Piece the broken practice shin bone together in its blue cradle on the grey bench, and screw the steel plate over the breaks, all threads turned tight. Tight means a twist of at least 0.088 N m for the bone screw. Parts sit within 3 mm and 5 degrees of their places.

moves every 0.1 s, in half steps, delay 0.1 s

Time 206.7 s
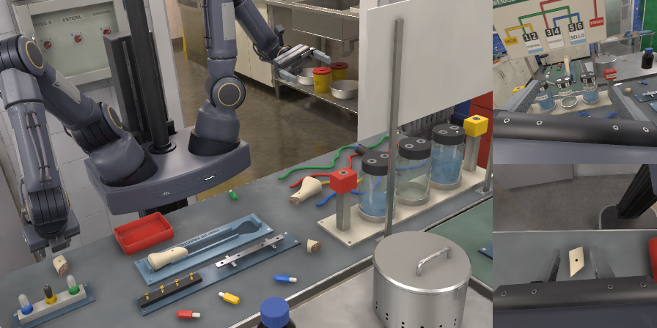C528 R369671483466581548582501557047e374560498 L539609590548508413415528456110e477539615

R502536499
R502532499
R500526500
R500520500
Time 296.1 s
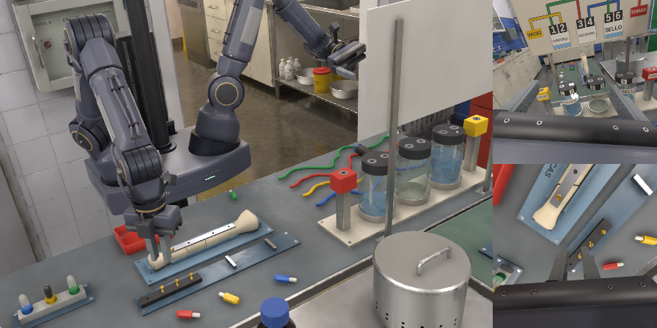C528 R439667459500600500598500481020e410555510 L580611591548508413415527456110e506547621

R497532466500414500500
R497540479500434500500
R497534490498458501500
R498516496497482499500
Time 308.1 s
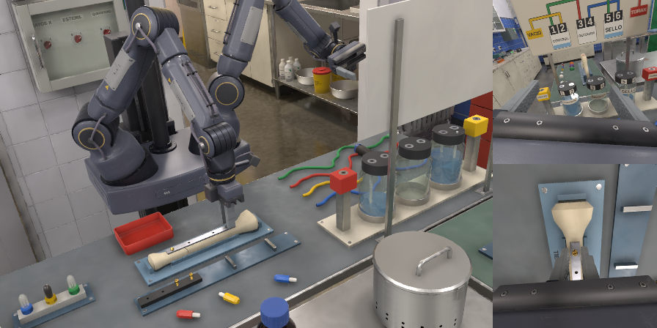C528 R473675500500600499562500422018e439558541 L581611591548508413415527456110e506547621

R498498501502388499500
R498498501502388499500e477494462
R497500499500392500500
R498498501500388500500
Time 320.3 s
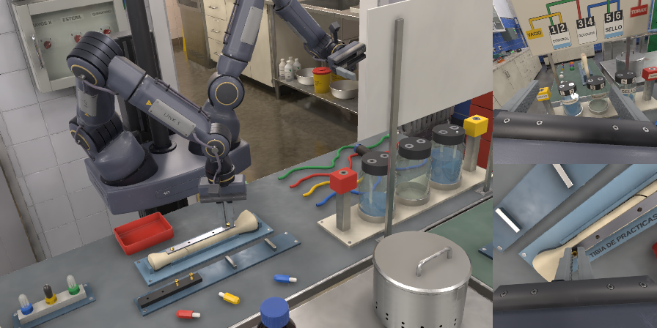C528 R473675500501600500401501512008e415563500 L581611591548508413415527456110e506547621

R498500501500612500500
R498500501502612499500
R498500501502612499500
R498500501500610500500e525486541
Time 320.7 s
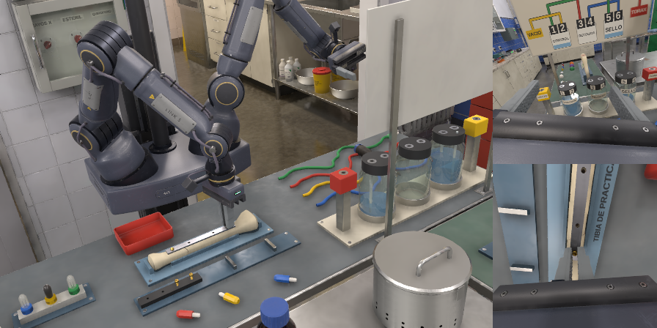C528 R473675500500600500434500575008e419560507 L581611591548508413415527456110e506547621

R498500501500610500500
R498500501500614500500
R496500500500610500500
R496500500500610500500
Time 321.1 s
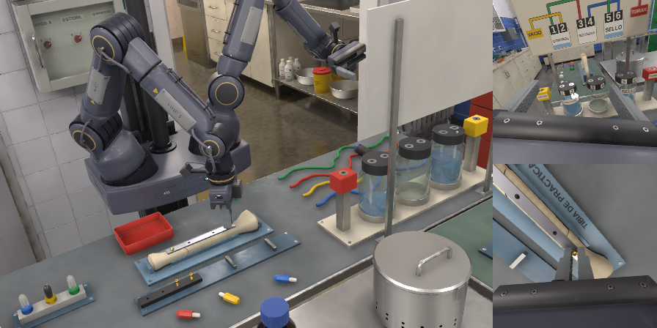C528 R473675500500600500512500599008e424557516 L581611591548508413415527456110e506547621

R498500501500610500500
R498500501500610500500
R498500501500610500500
R496500502500610500500
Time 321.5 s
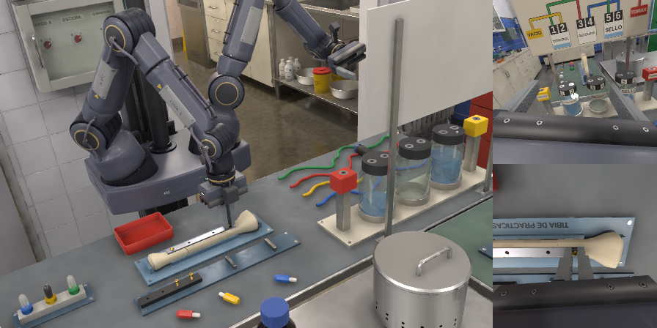C528 R473676500500600500587500549008e429556524 L581611591548508413415527456110e506547621

R496500502500612500500
R496500502500612500500
R496500502500612500500
R496500502500610500500
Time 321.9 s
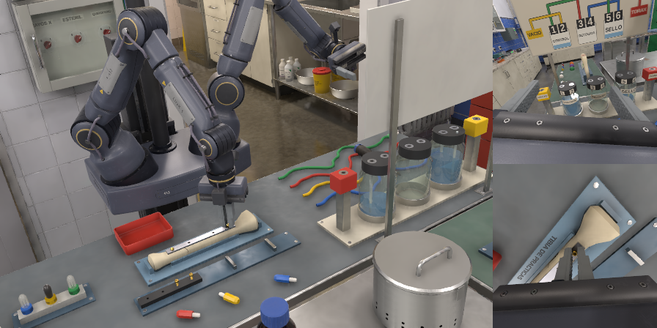C528 R473676500500600500595500468008e435557533 L581611591548508413415527456110e506547621

R496500500500610500500
R497500499500612500500
R498500501500612500500
R498500501500612500500
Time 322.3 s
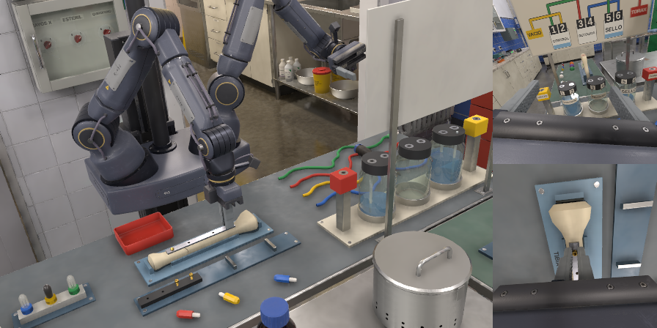C528 R473676500500600500539500408008e440559542 L581611591548508413415527456110e506547621

R498500501500610500500e530524548
R496500502500612500500
R496500502500586500500
R496500502500544500500
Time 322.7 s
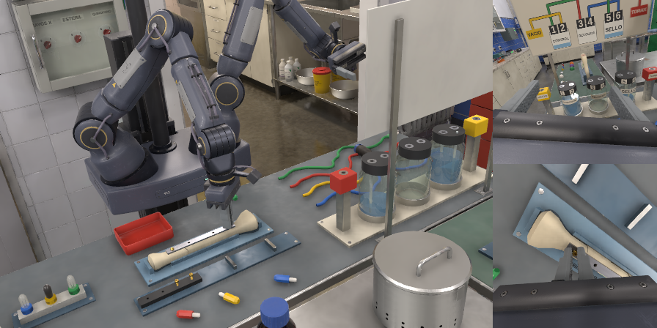C528 R473676500500600500468500405008e447564552 L581611591548508413415527456110e506547621

hold
hold
R498500501500498500510
R498500501500498500509
hold
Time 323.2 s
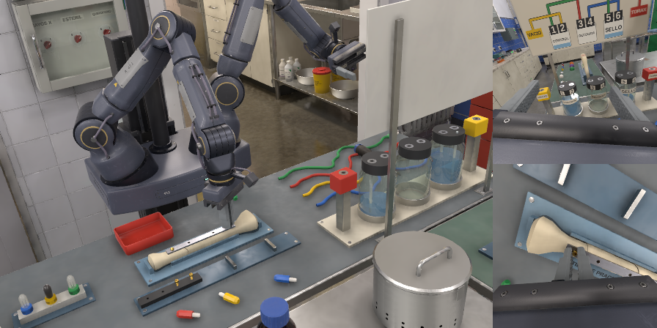C528 R473676500500600500451500413008e448565554 L581611591548508413415527456110e506547621

hold
R497498499502492499500
R497498499500454500500
R498498501499412498500
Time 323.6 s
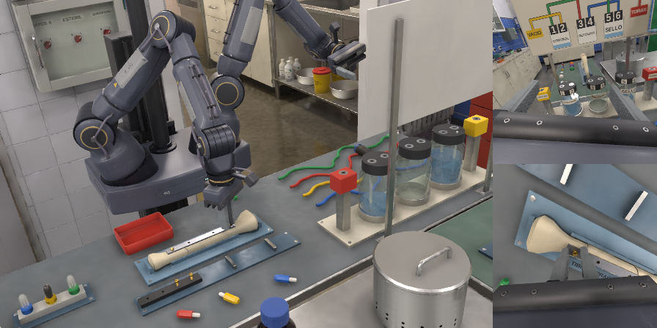C528 R473676500500600500453500412017e448565553 L581611591548508413415527456110e506547621

R498498501499392498500
R496498500500390500500
R498498501500390500500
R498498501500390500500
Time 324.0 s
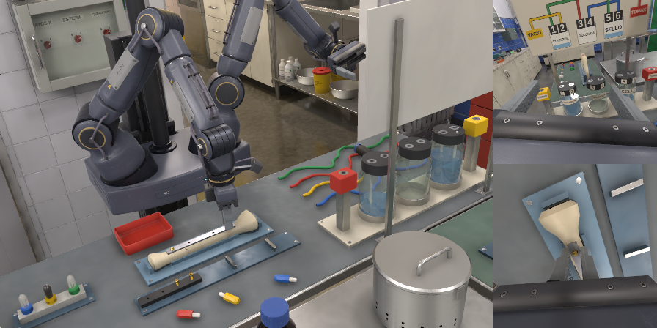C528 R473676500500600500534500406017e442560545 L580611591548508413415527456110e506547621

R498498501500388500500
R498498501500390500500
R498498501499388498500
R497500499499388498500
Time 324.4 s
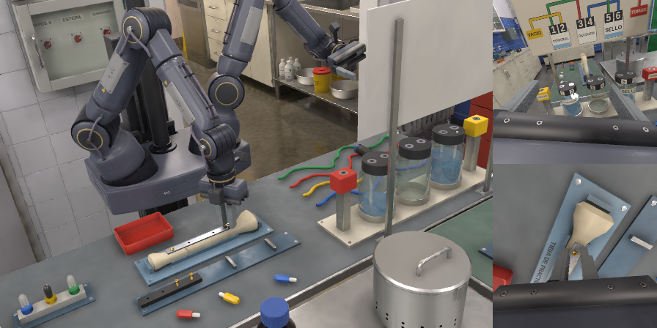C528 R473676500500600500593500463017e436557536 L581611591548508413415527456110e506547621

R496500500500390500500
R498498501500390500500
R498498501500388500500
R498498501500388500500
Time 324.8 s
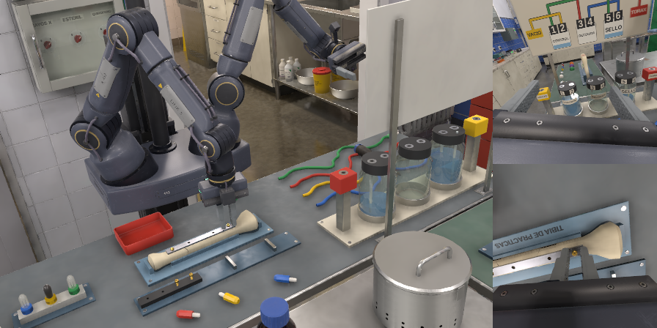C528 R473676500500600500590500544017e431556526 L581611591548508413415527456110e506547621

R498498501500390500500e482504469
R498498501500388500500
R496500502499390498500
R497500499499390498500
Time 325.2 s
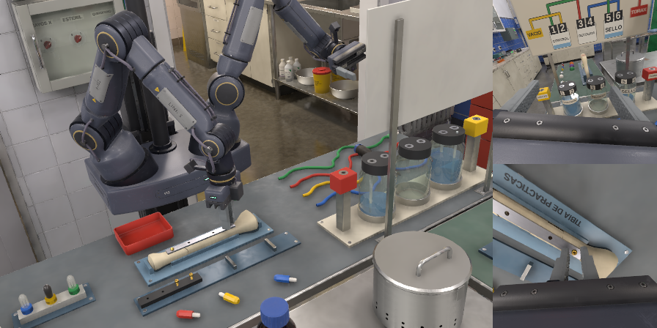C528 R473676500500600500527500596017e426557519 L581611591548508413415527456110e506547621

R497498499498390501500
R498498501498390501500
R496498502500388500500
R496500502500390500500
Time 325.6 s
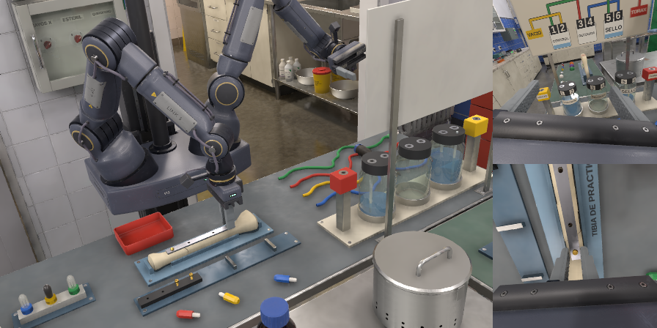C528 R473675500500600500447500585017e421559511 L581611591548508413415527456110e506547621

R498500501500390500500
R498500501500388500500
R497498499500388500500
R496498502499388498500
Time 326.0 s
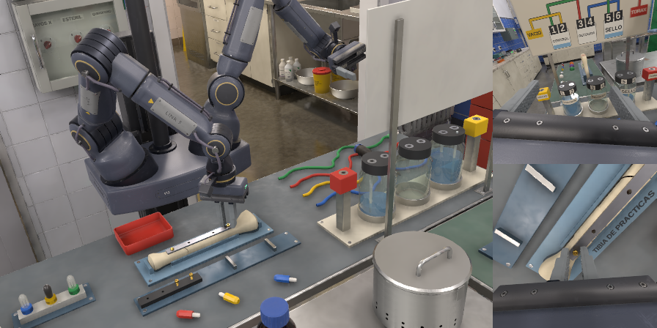C528 R473676500500600500401500517017e417563503 L581611591548508413415527456110e506547621

R498498501499390498500
R498500501500390500500
R498500501500390500500
R496500502500398500500
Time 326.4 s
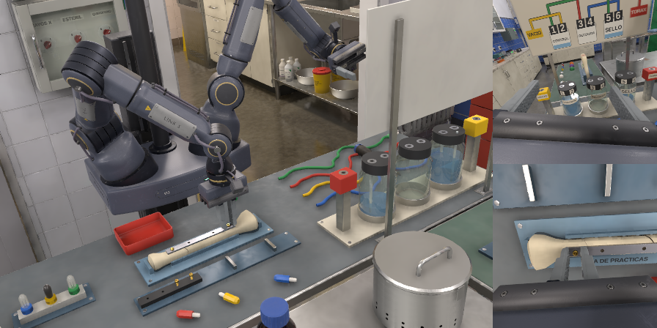C528 R473676500500600500421500438017e412567496 L581611591548508413415527456110e506547621

R496498500500436500500
R497498499500476500500
hold
hold
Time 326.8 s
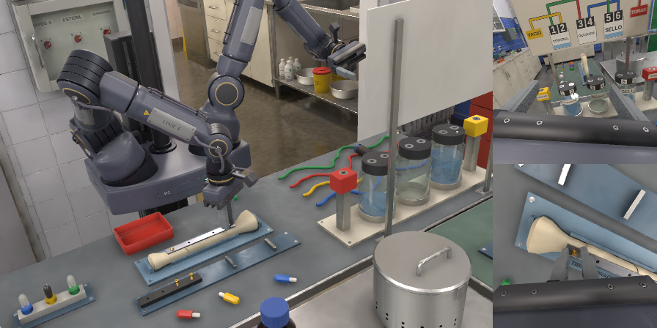C528 R473675500500600500452500413017e410570492 L581611591548508413415527456110e506547621

R498498501500502500483
hold
R497500504
hold
R496500502499508498500
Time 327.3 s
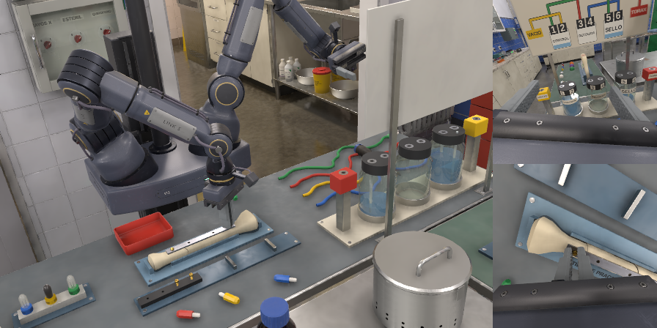C528 R473675500500600500451500413008e411570492 L581611591548508413415527456110e506547621

R496500502500548500500
R496500502500594500500
R496500502500614500500
R497500504500616500500
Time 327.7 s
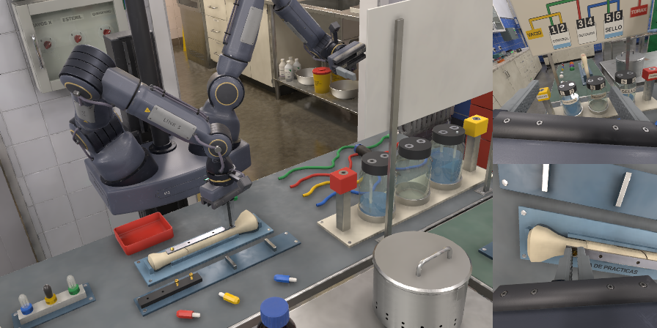C528 R473675500500600500423500436008e412568495 L581611591548508413415527456110e506547621

R497500504500618500500
R497500504502616499500
R497500504502618499500e523480538
R499500503500618500500
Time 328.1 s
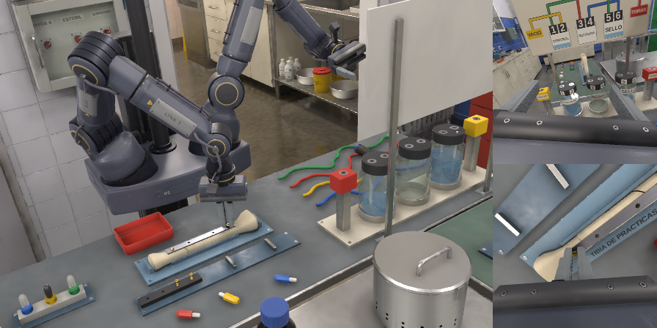C528 R473675500500600499400500507008e416563502 L581611591548508413415527456110e506547621

R499500503500620500500
R498500501500620500500
R498500501500616500500
R498500501500618500500
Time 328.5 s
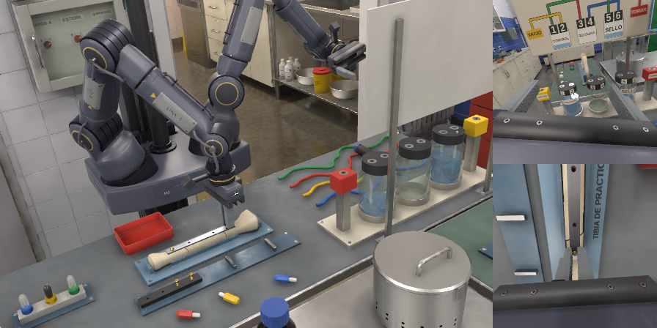C528 R473676500500600500452500588008e421559510 L581611591548508413415527456110e506547621

R498500501499618498500
R498500501499618498500
R498500501500618500500
R497500499500618500500
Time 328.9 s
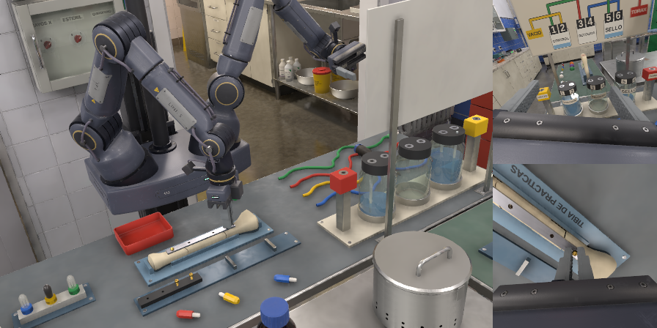C528 R473676501500600500527500596008e426557519 L581611591548508413415527456110e506547621

R497500499499618498500
R497500499499618498500
R496500502500616500500
R496500502500618500500
